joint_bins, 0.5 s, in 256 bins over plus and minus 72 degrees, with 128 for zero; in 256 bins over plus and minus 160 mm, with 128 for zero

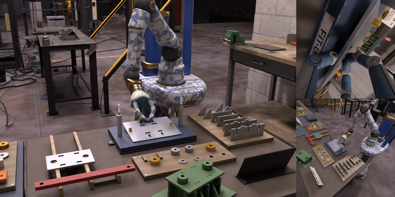R joints 56 38 -4 134 116 55 -170, 435 -274 873, 84 0 -54, 54 0 84, 3, tips 0 -15 147, 6 5 143, -4 4 142. Torso joints 519. Base. Camera 1561 -680 1388, -89 32 -33, 34 94 0

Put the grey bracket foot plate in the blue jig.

130 127 126 131 125 130 127 36 128 117 133 141 135 135 115 135 135 128 128 128 128
